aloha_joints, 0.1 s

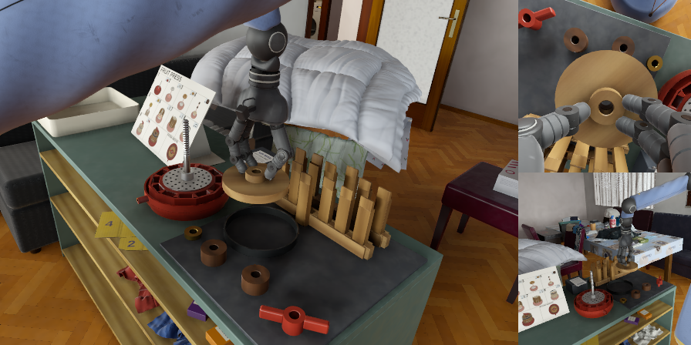R joints 120 25 -115 110 -70 21 66, 707 -67 221, 0 0 -100, -29 96 0, 36, tips 0 -30 176, 15 31 178, -15 26 177. Torso joints 602. Base. Camera 229 -636 600, 57 68 -47, 78 -62 6
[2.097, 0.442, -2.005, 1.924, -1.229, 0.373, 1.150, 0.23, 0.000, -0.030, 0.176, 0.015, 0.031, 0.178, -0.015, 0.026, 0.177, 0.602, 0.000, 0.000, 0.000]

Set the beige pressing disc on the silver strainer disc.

[2.107, 0.368, -1.965, 1.888, -1.236, 0.414, 1.198, 0.13, 0.000, -0.010, 0.169, 0.015, 0.013, 0.172, -0.015, 0.013, 0.173, 0.603, 0.000, 0.000, 0.001]
